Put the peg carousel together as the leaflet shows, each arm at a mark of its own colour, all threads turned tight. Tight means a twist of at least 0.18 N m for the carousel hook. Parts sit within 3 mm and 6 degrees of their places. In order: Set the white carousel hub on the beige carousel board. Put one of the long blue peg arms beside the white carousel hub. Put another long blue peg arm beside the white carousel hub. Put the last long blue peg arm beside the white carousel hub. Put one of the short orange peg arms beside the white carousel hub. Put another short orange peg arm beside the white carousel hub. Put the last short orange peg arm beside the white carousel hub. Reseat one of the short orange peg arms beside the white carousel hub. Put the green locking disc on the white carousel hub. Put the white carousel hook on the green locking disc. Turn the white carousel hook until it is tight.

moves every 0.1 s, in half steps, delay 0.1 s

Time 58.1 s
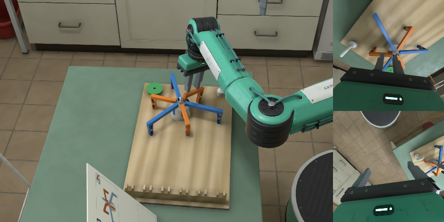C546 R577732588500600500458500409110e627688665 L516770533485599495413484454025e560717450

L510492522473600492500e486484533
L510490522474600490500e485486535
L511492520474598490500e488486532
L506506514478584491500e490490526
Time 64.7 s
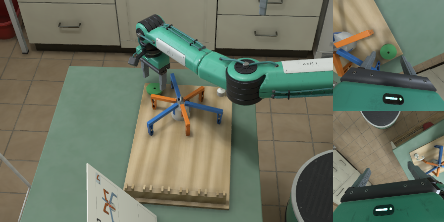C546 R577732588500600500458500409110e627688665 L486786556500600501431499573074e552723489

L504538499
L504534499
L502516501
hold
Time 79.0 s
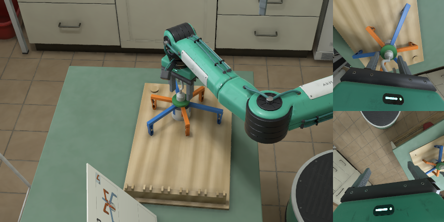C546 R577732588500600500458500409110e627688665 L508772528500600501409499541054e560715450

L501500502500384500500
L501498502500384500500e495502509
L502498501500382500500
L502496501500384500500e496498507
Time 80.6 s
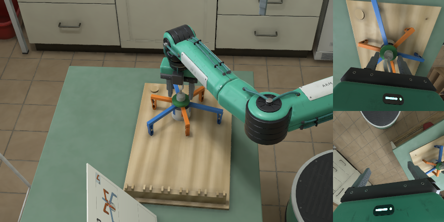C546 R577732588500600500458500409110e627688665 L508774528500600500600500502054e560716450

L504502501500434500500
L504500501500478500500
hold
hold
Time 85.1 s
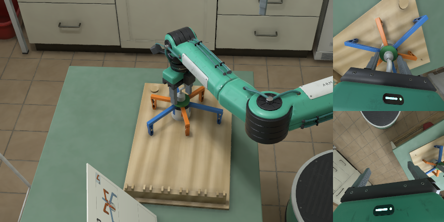C546 R577732588500600500458500409110e627688665 L508776528499600501566500576054e560716450

L503476503500388500500e496492507
L505490504500384500500e496494507
L503498503500384500500e496498507
L501500502500384500500
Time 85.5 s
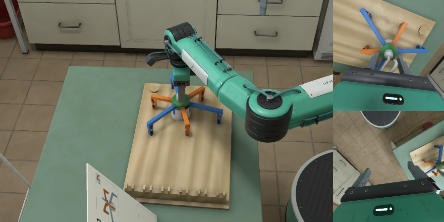C546 R577732588500600500458500409110e627688665 L508772528500600501486499599054e560714450

L501498502500384500500
L502498501500386500500e496500505
L502496501500384500500
L502496501500384500500e496500505
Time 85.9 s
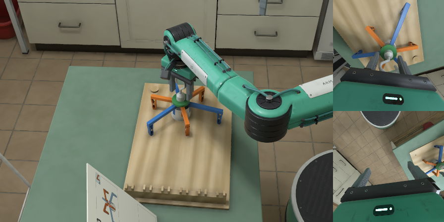C546 R577732588500600500458500409110e627688665 L508772529500600501409499541054e560714451

L502500501500382500500
L501498502500382500500e496500507
L502498501500386500500
L502498501500384500500e496500505
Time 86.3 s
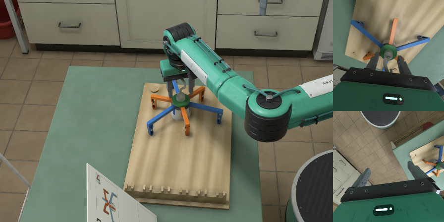C546 R577732588500600500458500409110e627688665 L508772529500600501411500454054e560714451

L502498501500384500500
L502496501500384500500e496500505
L502498499500384500500
L502498499500384500500e496500505
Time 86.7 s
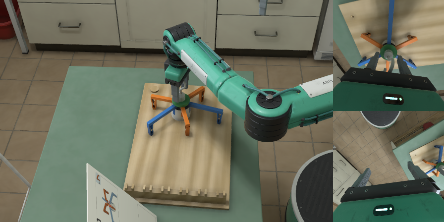C546 R577732588500600500458500409110e627688665 L507772528500600501480501402054e560714451

L504498499500384500500
L504498501499384502500
L504502501500384500500e497502503
L502504501500386500500
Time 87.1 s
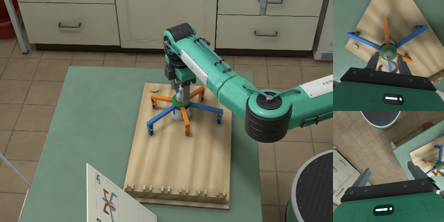C546 R577732588500600500458500409110e627688665 L508773528500600501564501423054e560714451

L502506499500386500500e496502505
L504508499500384500500
L504506501499382502500
L504506501499392502500e496500505
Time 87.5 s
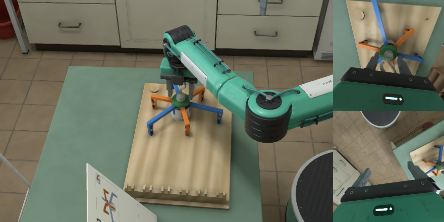C546 R577732588500600500458500409110e627688665 L508775528500600500600500502054e560715451

L504502501500434500500
L504498501500478500500
L504498501
hold
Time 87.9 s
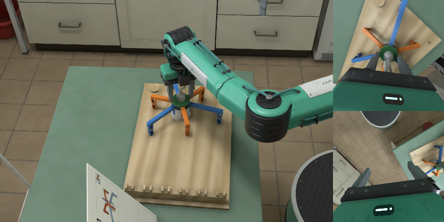C546 R577732588500600500458500409110e627688665 L508775528500600500595500531054e560715451

L502498501500500500460
L502498501500500500460
L504498501500500500460
L504496501499500502471
L504500501
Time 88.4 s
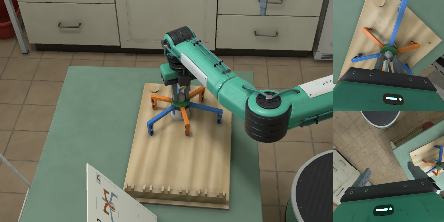C546 R577732588500600500458500409110e627688665 L508775528500600500595500531027e560715451

L502510501
L502522501500508500500
L502524501500550500500
L502524501501594498500
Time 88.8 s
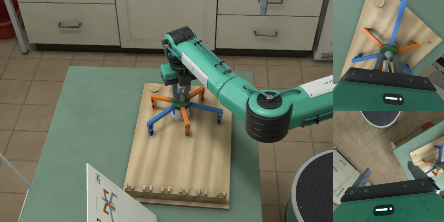C546 R577731588500600500458500409110e627688665 L508776528499600501597501524027e560715451

L502524501499614498500e495508509
L502522501498618499500e495502509
L502522501498618499500
L502522501498618499500
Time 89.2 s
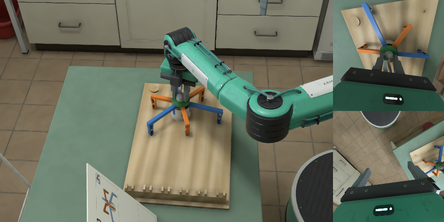C546 R577732588500600500458500409110e627688665 L507776528499600501588502452027e560715451

L504522501498618499500e499508504
L504522501498618501500e499506504
L504522501498618501500e499508504
L504522501498618501500e499510504
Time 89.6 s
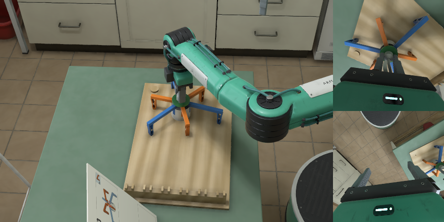C546 R577732588500600500458500409110e627688665 L507776529499600501506501400027e560715451

L504522501498618501500e499506502
L504522499499620502500e499510502
L504522499500616500500e500508500
L504522499499618502500e499508502
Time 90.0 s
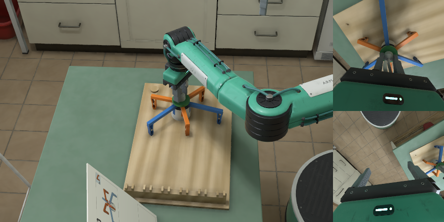C546 R577731588500600500458500409110e627688665 L508776529500600501426501433027e559715452

L504522499499618502500e500508500
L504522499500618500500e499506502
L504522499500618500500
L504522499502618501500
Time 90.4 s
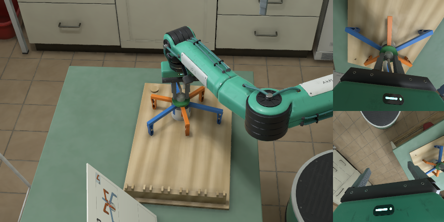C546 R577731588500600500458500409110e627688665 L508776529500600500401500516027e559715452

L503522497502618501500
L503522497500620500500e500506500
L503522497500618500500e500502500
L502522499502616501500e500506500
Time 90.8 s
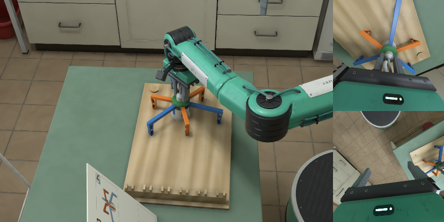C546 R577731588500600500458500409110e627688665 L508776529500600500441500581027e559715452

L502522499501616498500e499512502
L502522499501618498500e499512502
L502522499501618498500e499512502
L502520499501610498500e499510502
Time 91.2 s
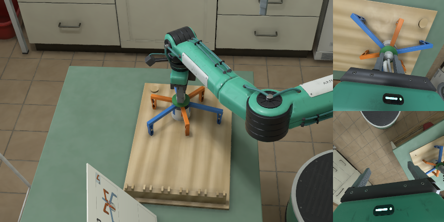C546 R577732588500600500458500409110e627688665 L508776528499600500536500593027e560715451

L502514499501570498500e500502500
L502506499501524498527e499500502
hold
L502506499500502500500
